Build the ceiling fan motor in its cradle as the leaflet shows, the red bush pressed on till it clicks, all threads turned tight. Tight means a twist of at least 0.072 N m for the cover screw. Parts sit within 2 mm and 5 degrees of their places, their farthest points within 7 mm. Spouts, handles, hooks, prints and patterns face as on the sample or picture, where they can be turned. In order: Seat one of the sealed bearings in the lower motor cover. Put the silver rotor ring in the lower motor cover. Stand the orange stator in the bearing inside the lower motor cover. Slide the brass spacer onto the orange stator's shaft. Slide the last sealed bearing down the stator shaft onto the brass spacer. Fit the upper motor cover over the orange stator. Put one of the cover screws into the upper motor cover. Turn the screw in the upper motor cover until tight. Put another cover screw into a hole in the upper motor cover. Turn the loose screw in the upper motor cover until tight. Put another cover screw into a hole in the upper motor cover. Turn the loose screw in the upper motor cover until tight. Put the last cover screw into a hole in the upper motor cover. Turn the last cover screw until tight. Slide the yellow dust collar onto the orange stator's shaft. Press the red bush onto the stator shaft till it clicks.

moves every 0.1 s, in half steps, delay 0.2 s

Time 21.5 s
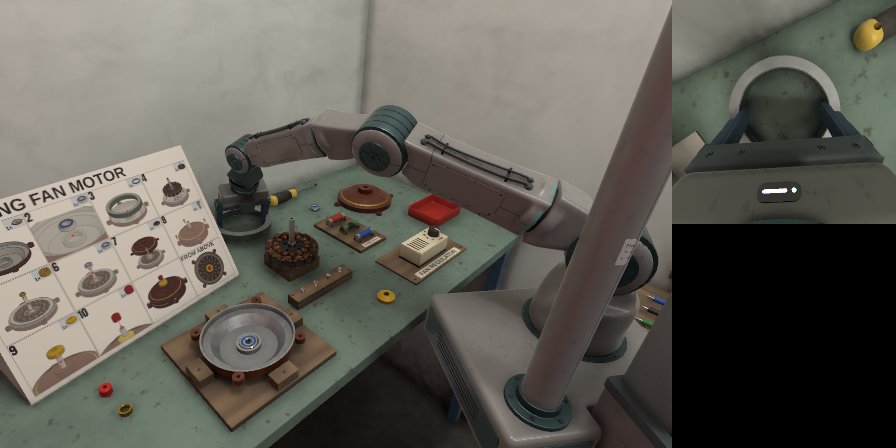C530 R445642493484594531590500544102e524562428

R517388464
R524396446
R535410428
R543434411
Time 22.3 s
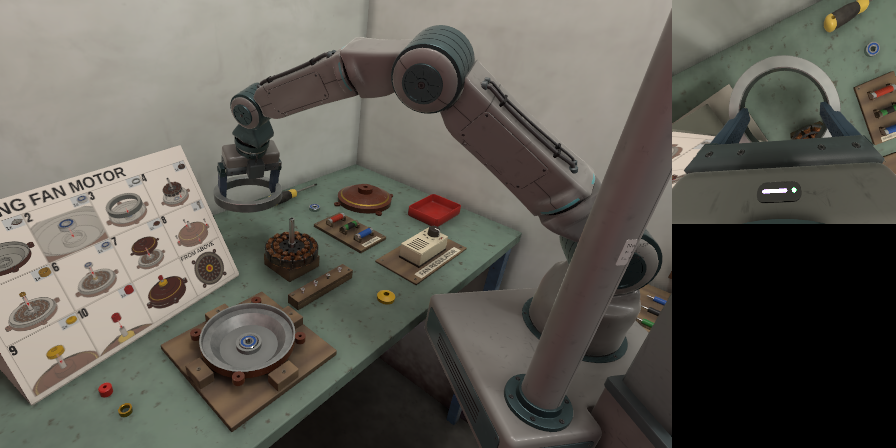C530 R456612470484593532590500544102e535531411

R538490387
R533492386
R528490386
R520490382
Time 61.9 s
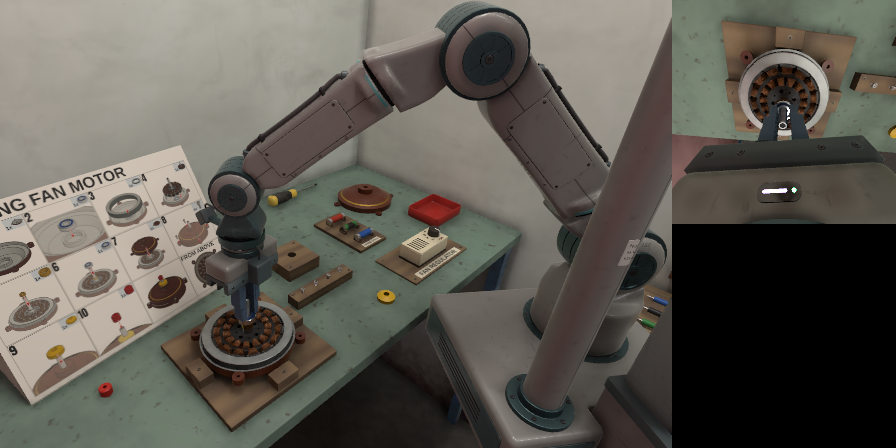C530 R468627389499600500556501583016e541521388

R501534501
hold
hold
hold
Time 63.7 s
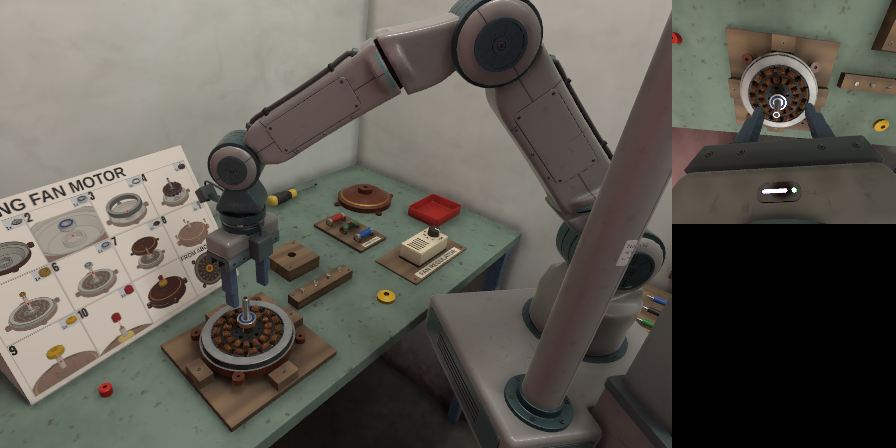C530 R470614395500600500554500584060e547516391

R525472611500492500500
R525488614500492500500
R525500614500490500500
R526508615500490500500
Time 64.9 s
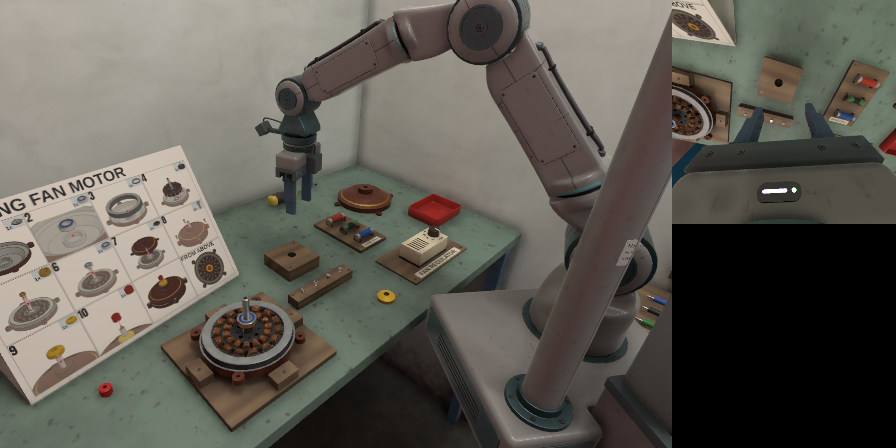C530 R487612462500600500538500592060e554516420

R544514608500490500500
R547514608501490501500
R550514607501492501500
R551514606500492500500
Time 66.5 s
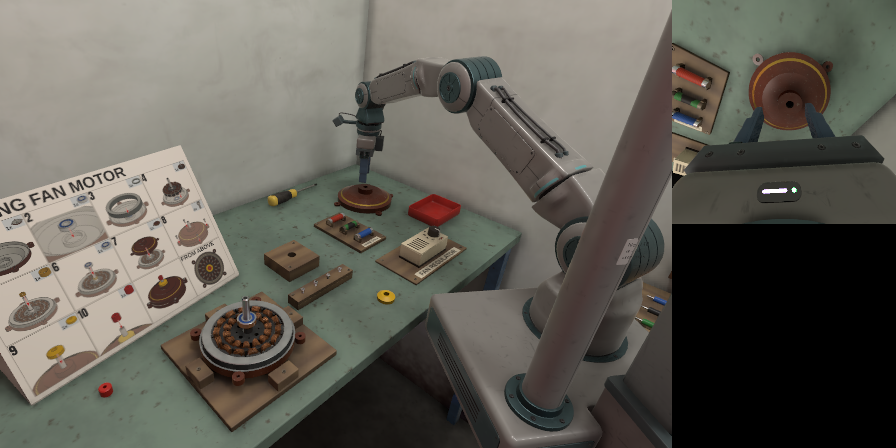C530 R527631541500600500518500598060e566549466

hold
hold
hold
hold
hold
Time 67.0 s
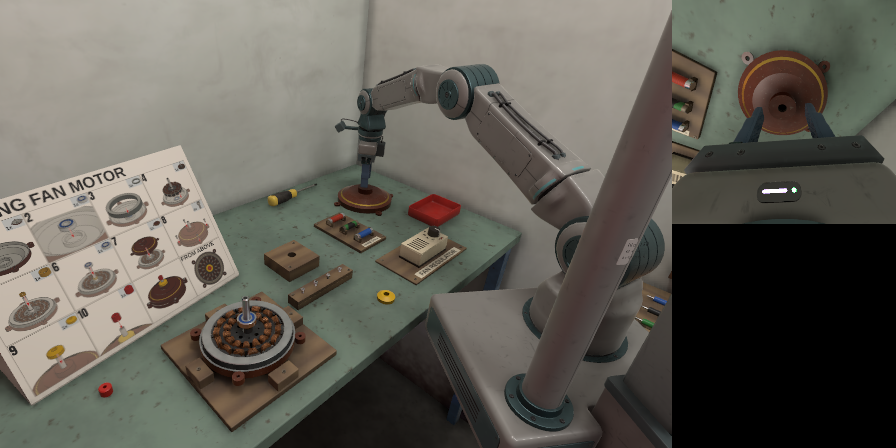C530 R527633542500600500518500598060e566550467

R501502499
R503506497
R503510497499502499500
R503510497
R501512499
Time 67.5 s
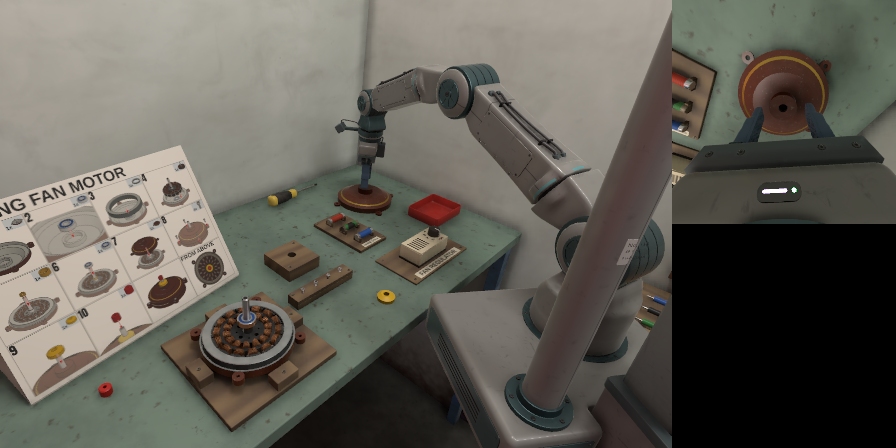C530 R528634542500600500518500598060e566550467

R501510499
R501512499
R500512500
R500512500
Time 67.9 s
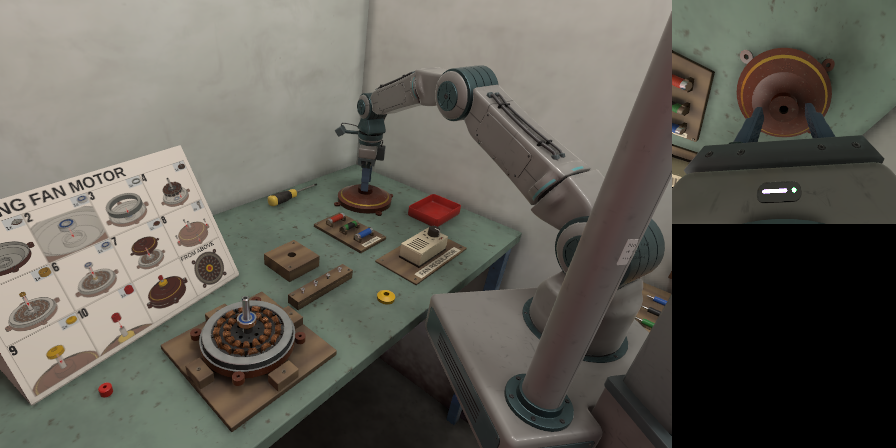C530 R528637541500600500519500598060e566551467

R500510500
R500510500
R500512500
R500510500
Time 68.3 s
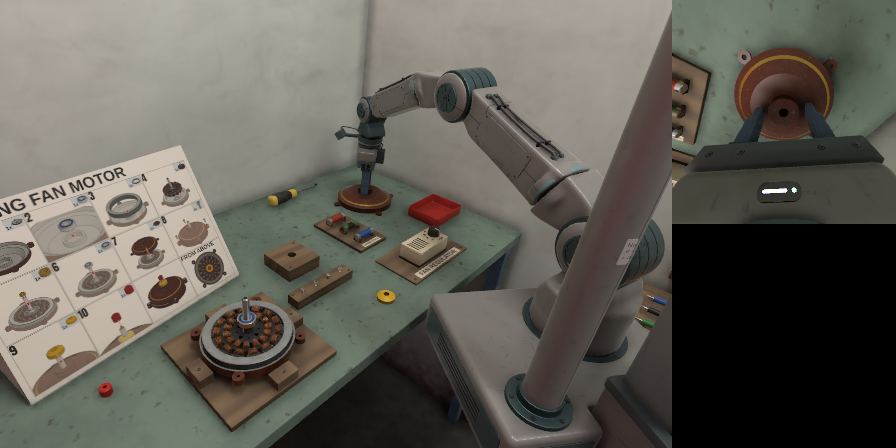C530 R528639541500600500519500598060e565552468

hold
hold
hold
R500500500500500500460
R500500500500500500460
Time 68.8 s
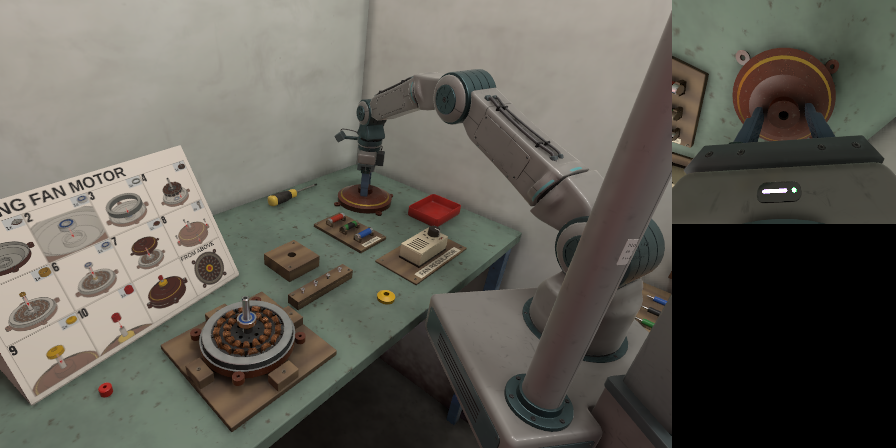C530 R528640541500600500519500598060e565553468

R501500499500500500460
R501500499500500500490
R501492499500500500490
R499480499500500500490
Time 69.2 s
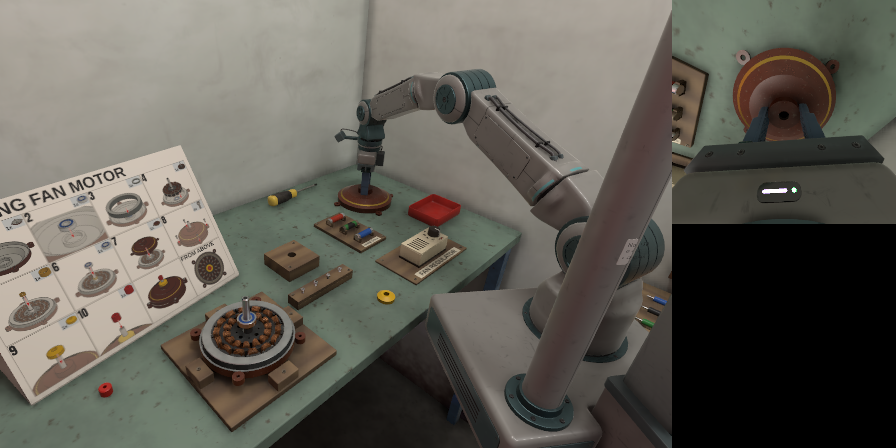C530 R528640541500600500519500598043e565552468

R495456490
R488430472
R480418448500504500500
R471422426500506500500
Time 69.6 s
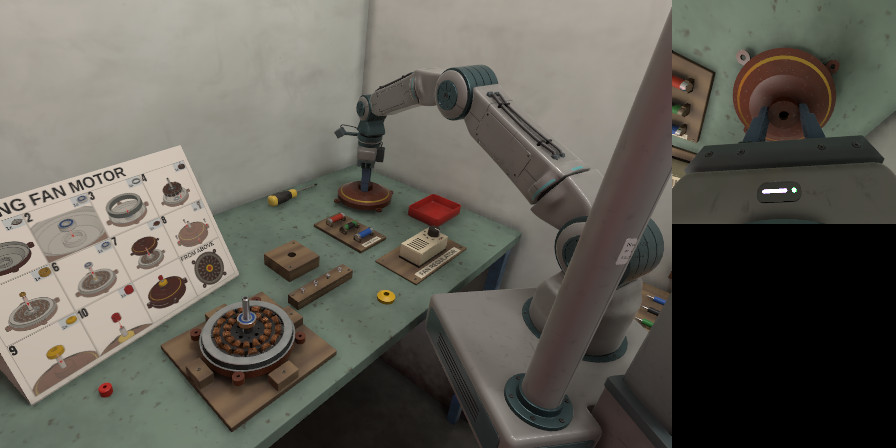C530 R527633539500600500519500598043e566547465

R465438409500508500500
R462450401500508500500
R461462395500508500500
R460468394499508499500
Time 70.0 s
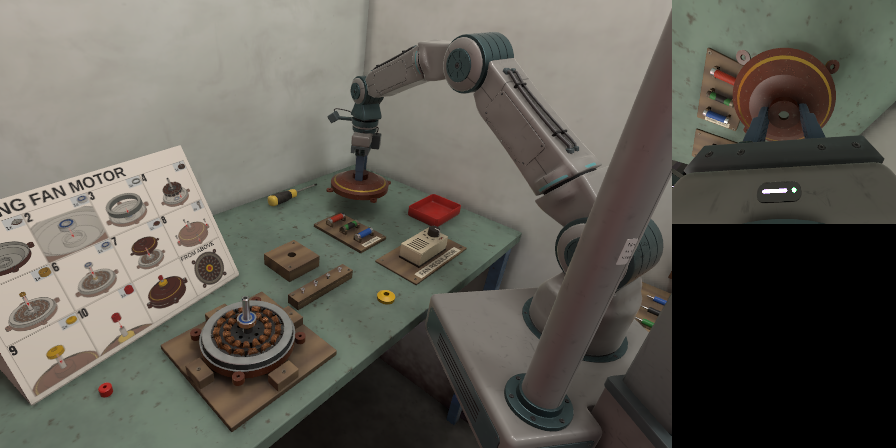C530 R520621522500600500524500597043e564531453

R459472392499508499500
R459476392500508500500
R459478392500508500500
R460480391500508500500
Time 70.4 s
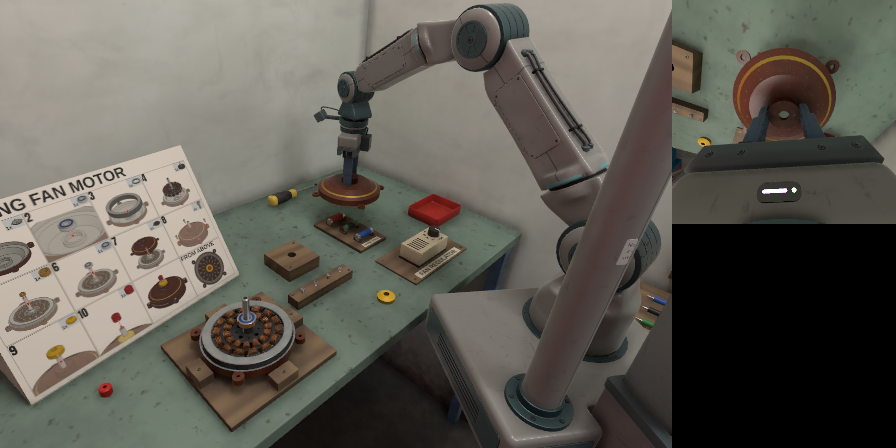C530 R512616500500600500529500596043e563520439

R459480392500508500500e491472437
R460480391499508499500e491474437
R457478391499510499500
R459478392499510501500
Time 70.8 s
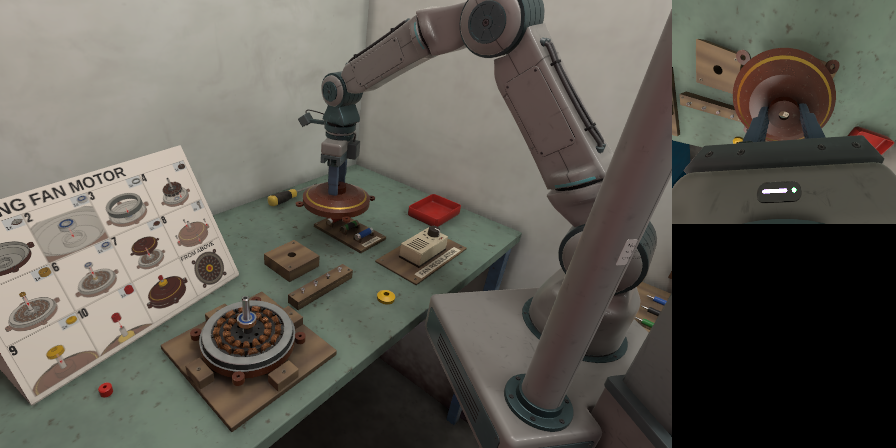C530 R503612478501600500535500594043e561514426

R459480392499508501500
R460480391500508500500
R459480392500508500500
R458480392500508500500
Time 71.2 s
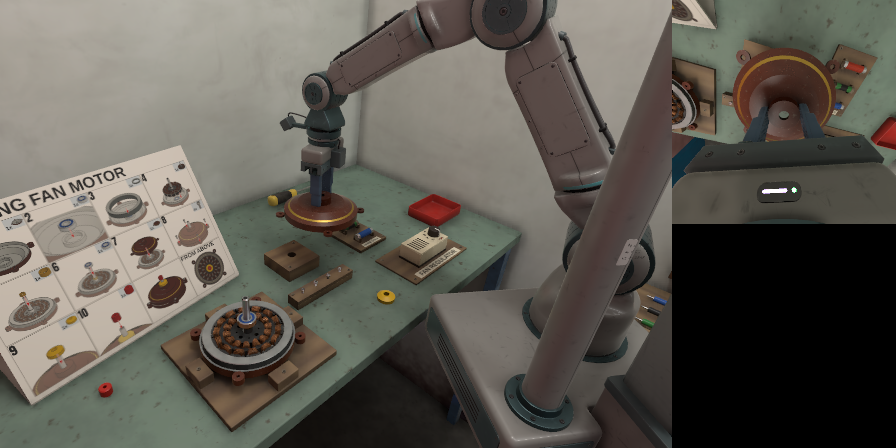C530 R495609456500600500541500591043e561510416

R459480392500508500500
R460480391500508500500
R460480391500508500500
R460480391500508500500
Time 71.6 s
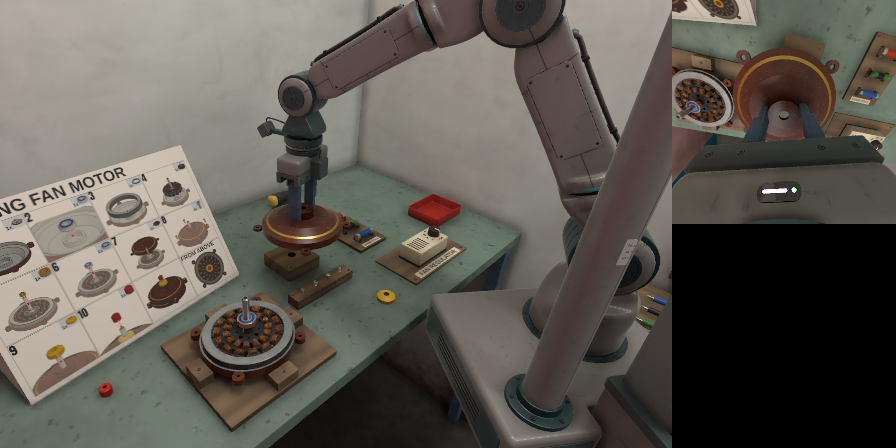C530 R486605434500600500547500588043e560508406

R459486392500508500500
R458490392500508500500
R459500392499508501500
R459510392499508501500
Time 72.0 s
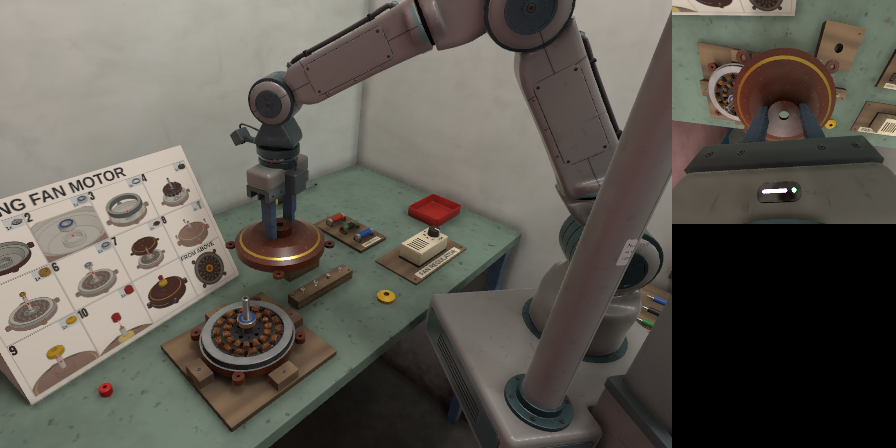C530 R478602412500600501552499585043e557509398

R463530402499506499500
R471548420500504500500e461530463
R481554447e467526471
R492544473
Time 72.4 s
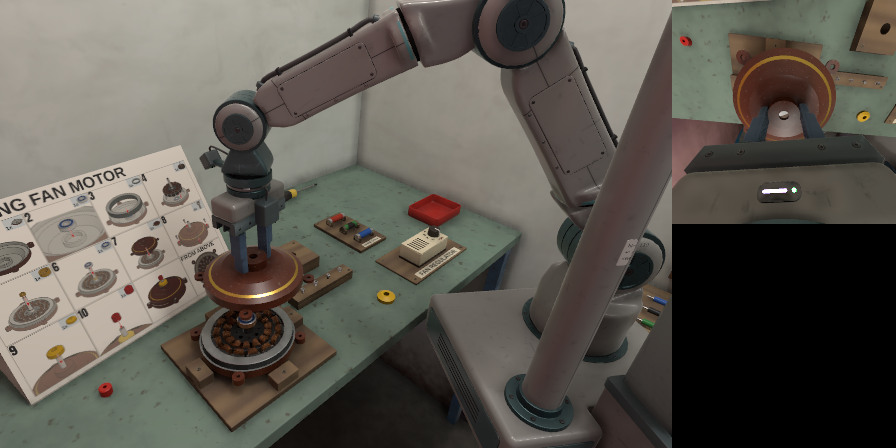C530 R470608392500600500556500583043e549514391

R498526493
hold
R500500500
hold
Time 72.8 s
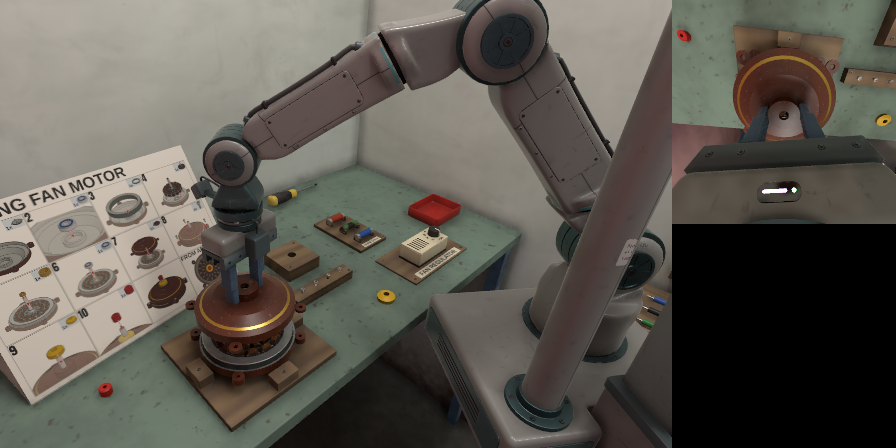C530 R468615388500600500556500583043e546516389

hold
R503506500
R503514500
R501518501
R501518501
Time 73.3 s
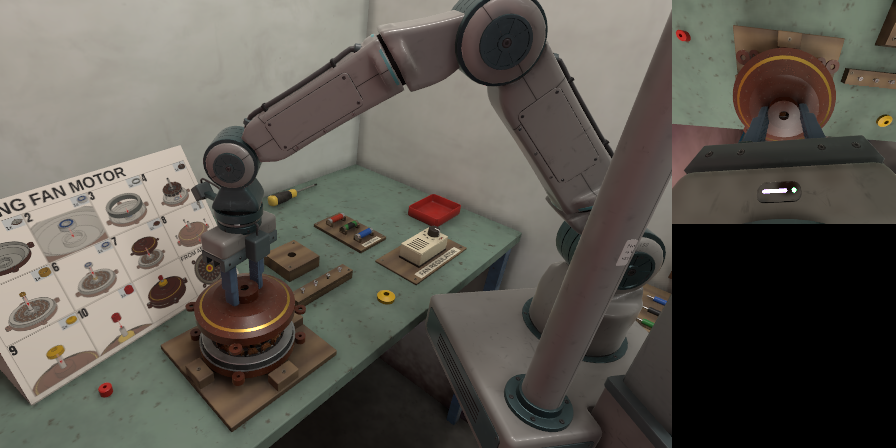C530 R469617388500600500556500583043e546517389

R501520501
R501522499
R500524500
R501526501
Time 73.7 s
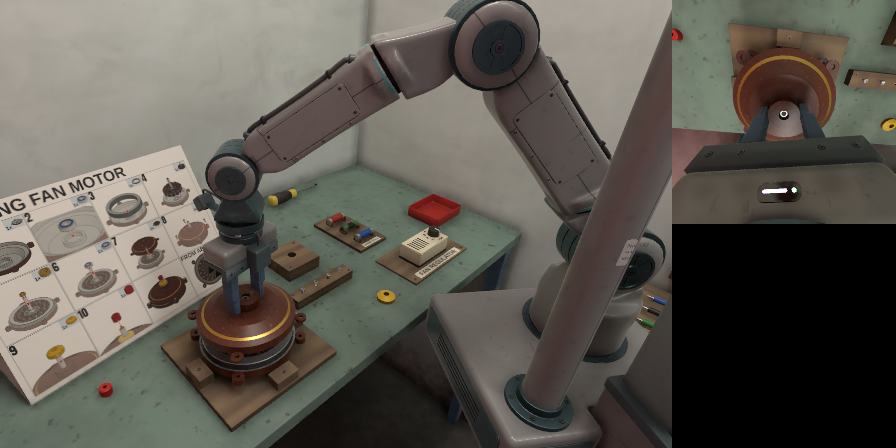C530 R468622389500600500556500583043e544518389

R501522501
R501514501
R500504500
hold
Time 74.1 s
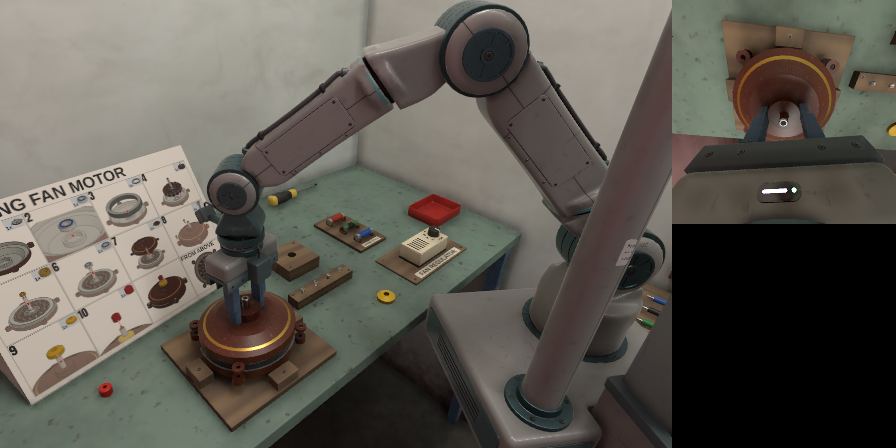C530 R468627389500600500556500583043e542520389

hold
R500500500
R500504500
R500508500
R501512501
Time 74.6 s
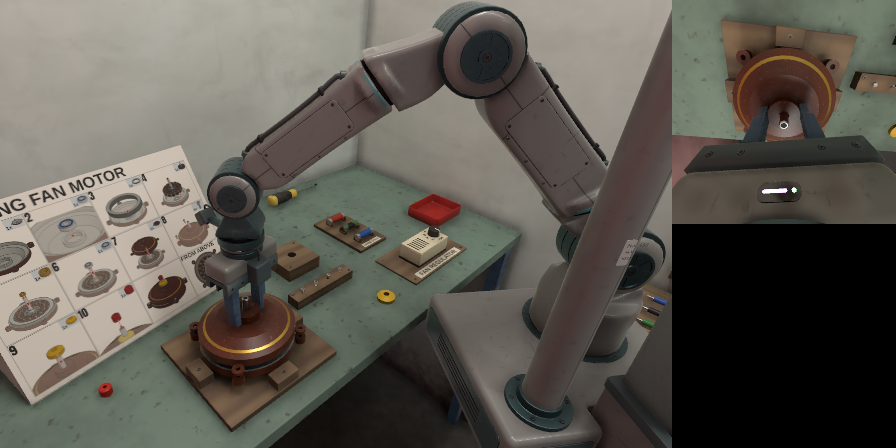C530 R468627389500600500556500583043e541521389

R503516500
R503522500
R503526500
R503530500500502497500
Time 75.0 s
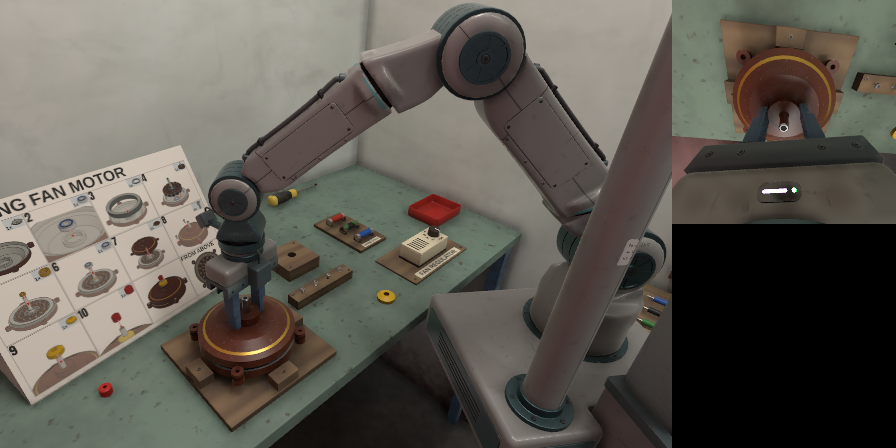C530 R468629389499600500556501583043e541521389

R503534500
R503536500
R503532500
hold
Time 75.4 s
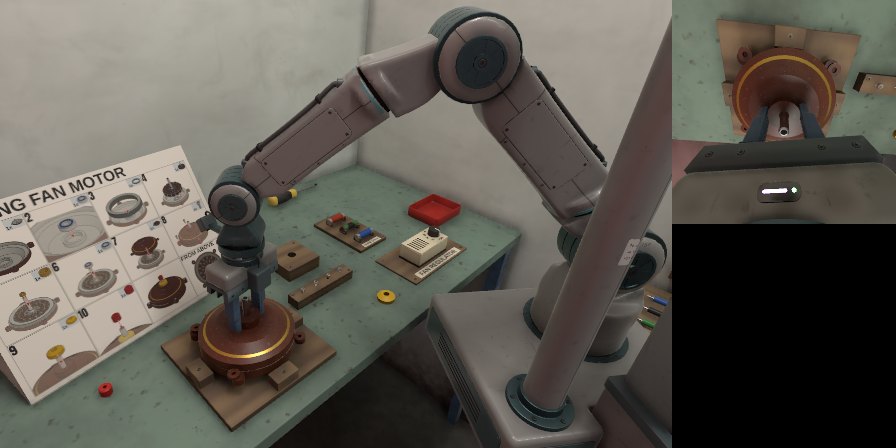C530 R468630389499600501556500583043e540522389

hold
R503530500
R503516500
R503502500
R503498500
hold
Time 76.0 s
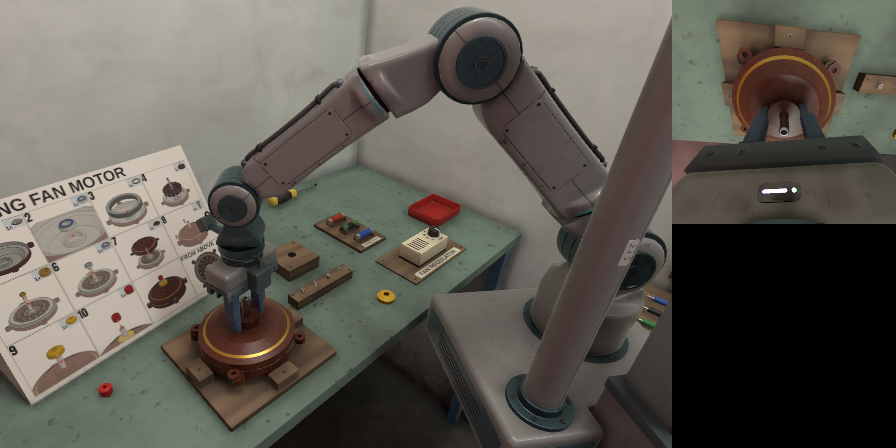C530 R468630389500600501556500583042e540522389

hold
R503498500499496499500
R503498500499492499500
R503498500499490499500
R503498500500490500500
hold
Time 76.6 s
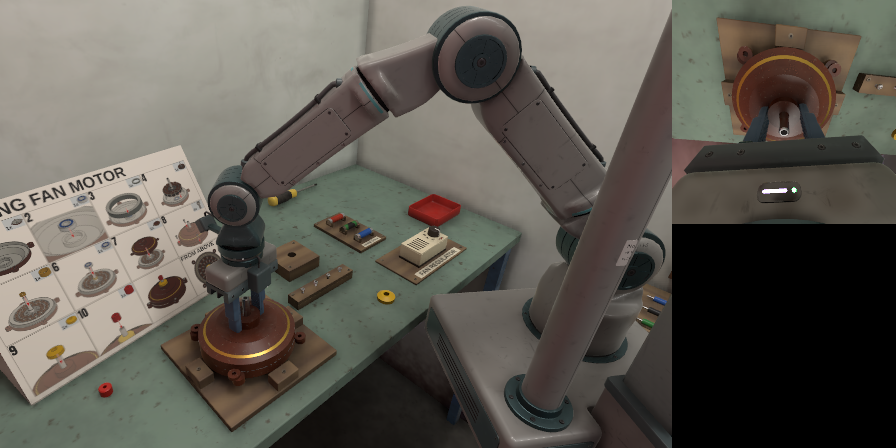C530 R468630389500600500554500584042e540522389

hold
R501498501500496500500
R503498500500492500500
hold
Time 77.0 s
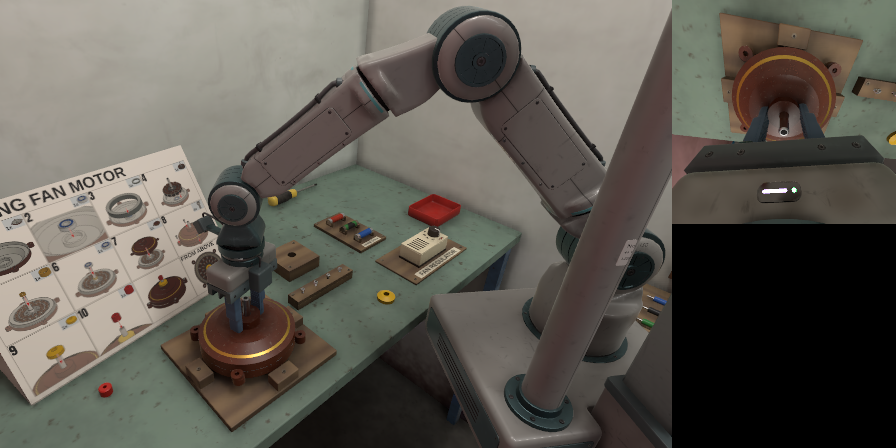C530 R468630389500600500551500586042e541522390

hold
R503500500500500500510
hold
hold
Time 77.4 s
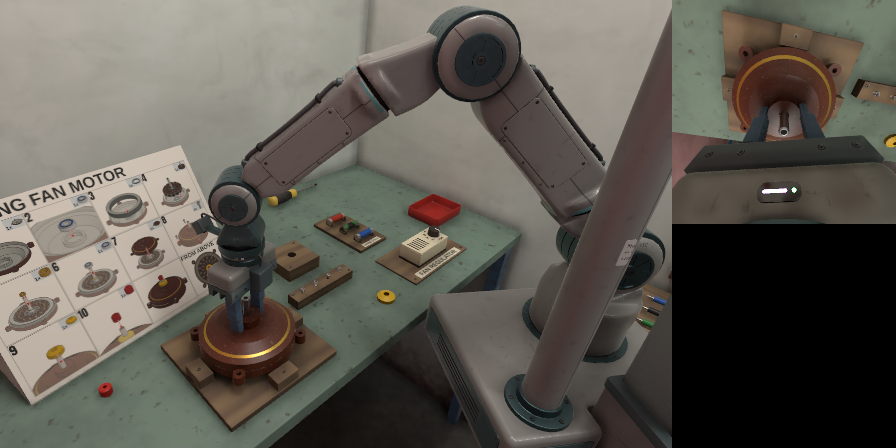C530 R468630389500600500548500587042e541522390

R500500500
R500498500
R500488500
R500474500
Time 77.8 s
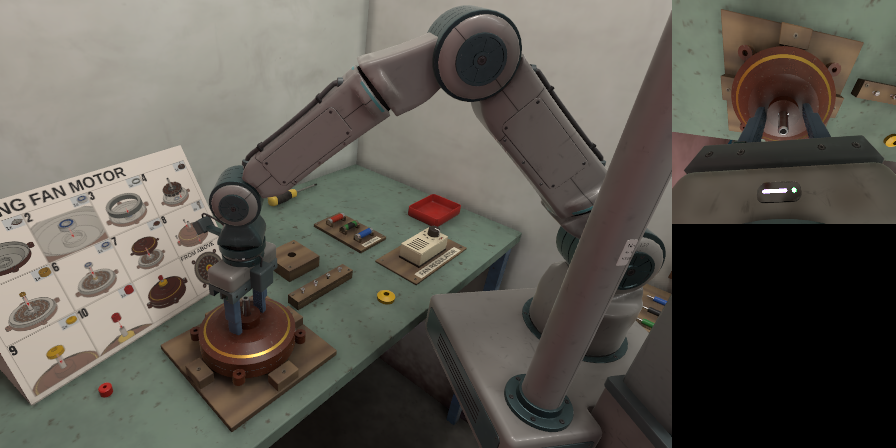C530 R469630389500600500549500587052e541522390

R502448504500496500500
R507428513499492499500
R522426538499484501500
R539442561499478501500
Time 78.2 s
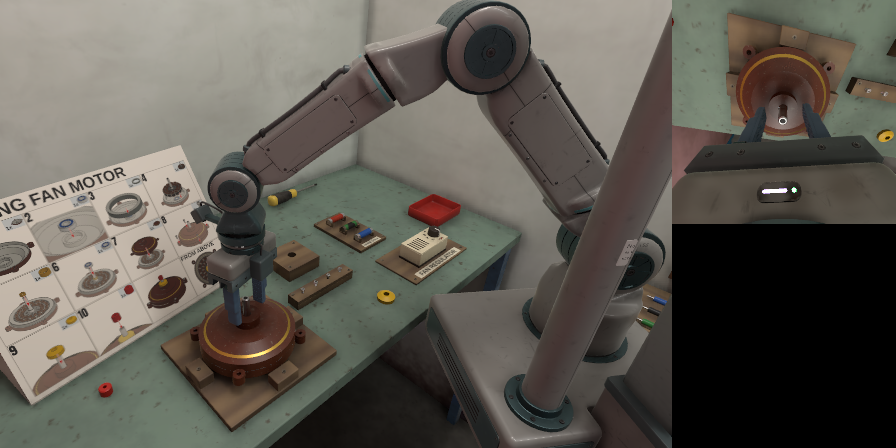C530 R469621390500600500546500589052e545518391

R553472580500472500500
R558500587500472500500
R558524587500472500500
R556538586499472499500
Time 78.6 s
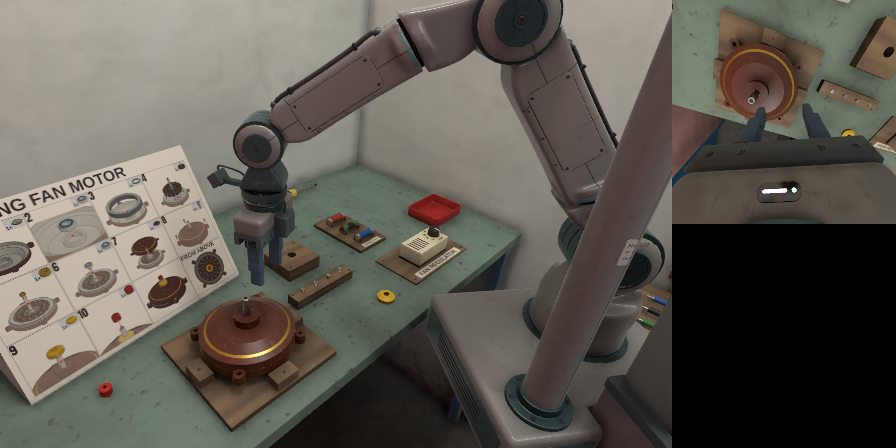C530 R479614404499600500530500595052e554511398

R552554576499472499500
R544568567500474500500e494512533
R533578547500476500500e481520526
R522576529500482500500e472526523
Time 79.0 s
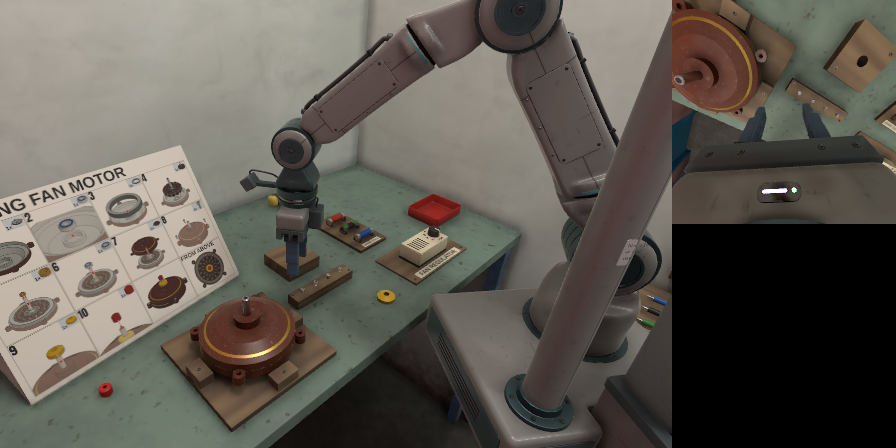C530 R488622418500600499513501599052e556510405

R510562512500490500500e474522519
R506540505
R501518501
hold
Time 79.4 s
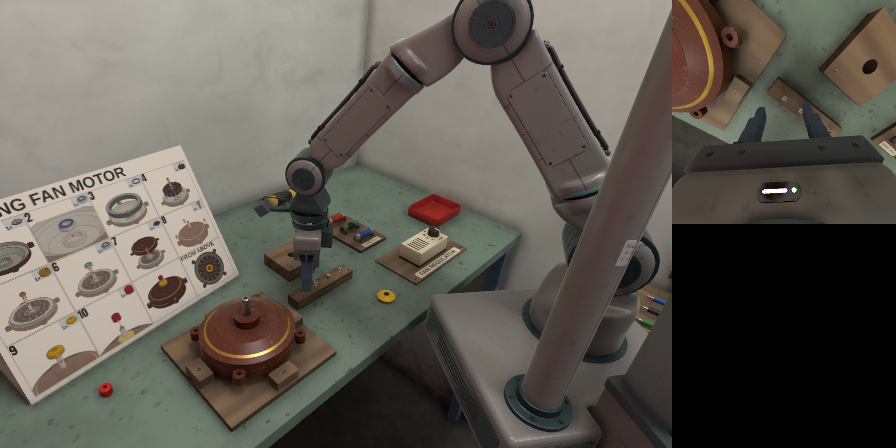C530 R492637424500600499502501600052e551515411

hold
hold
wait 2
R499502499500498500465
R497504500503498500500
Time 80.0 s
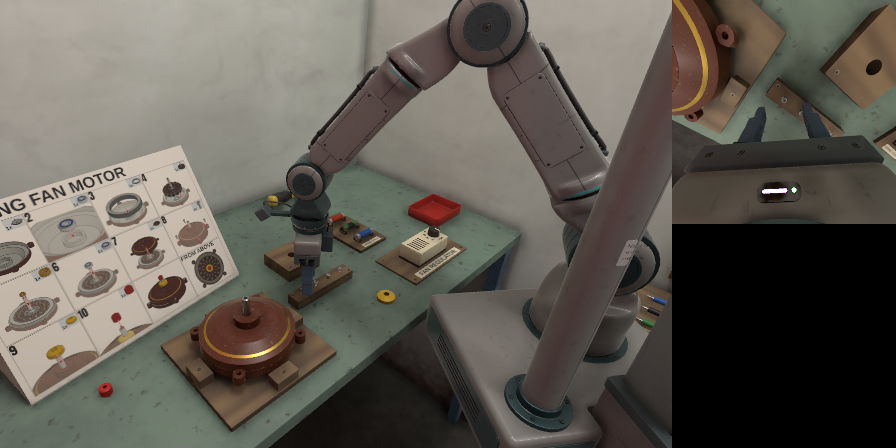C530 R492638424500600499502501600052e551516411

R496508502
R496508502
R496510502
R499510501
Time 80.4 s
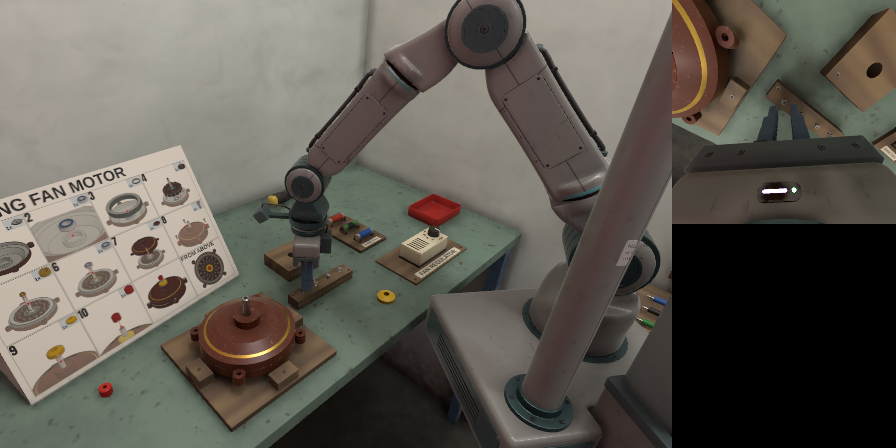C530 R491639424500600500501500600017e549517410

R500512500
R503510500
R501508499
R500504500
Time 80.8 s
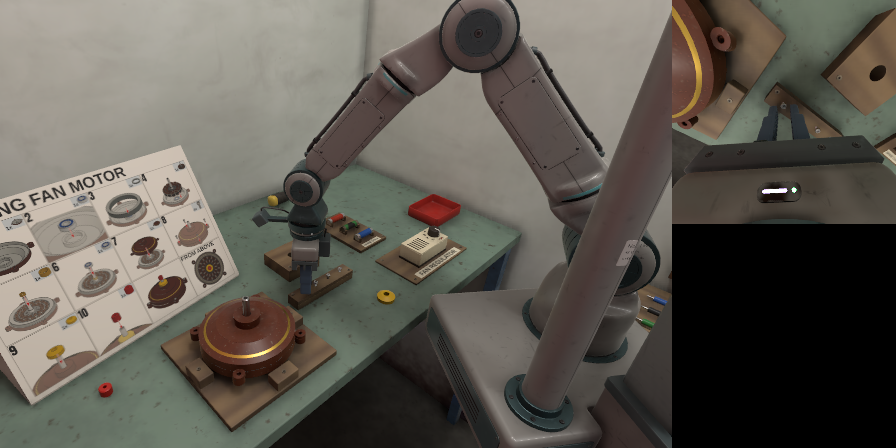C530 R491641424500600500501500600017e548518411

hold
hold
hold
R501498499500500500483
hold
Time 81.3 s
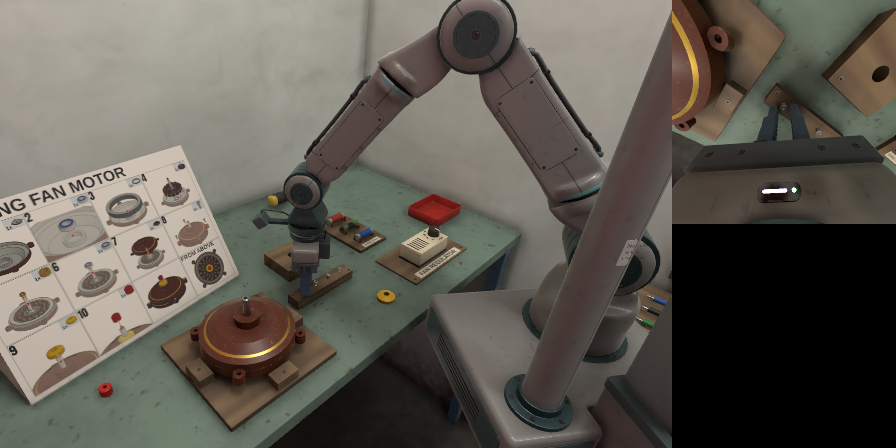C530 R491642424500600500501500600017e548518411

R500500500
hold
R500494500
R501482501
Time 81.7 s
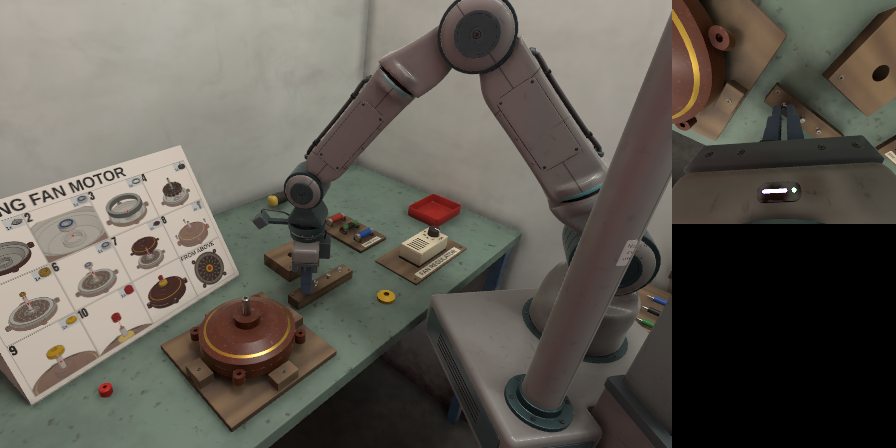C530 R491642424500600500501500600007e548518411

R501464487500496500500
R500448465500486500500
R500444439500476500500
R499448419500468500500
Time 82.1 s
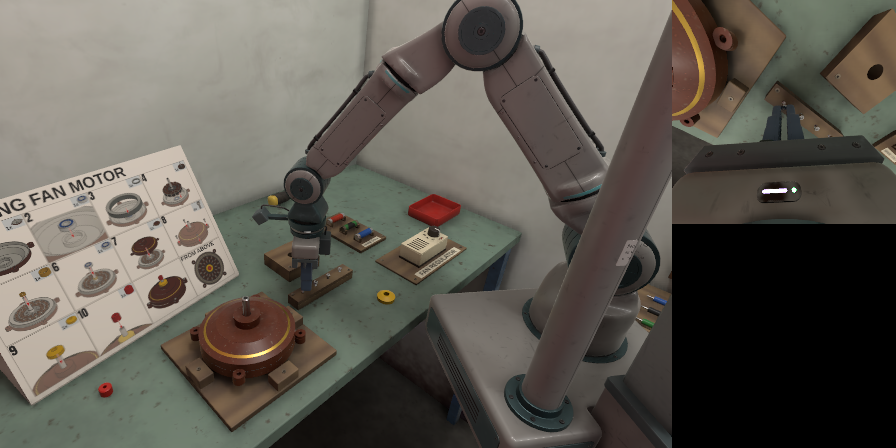C530 R491637423500600500499500600007e551515409

R499458408500462500500
R500466401499460501500
R501480402497464500500
R500494409499468499500
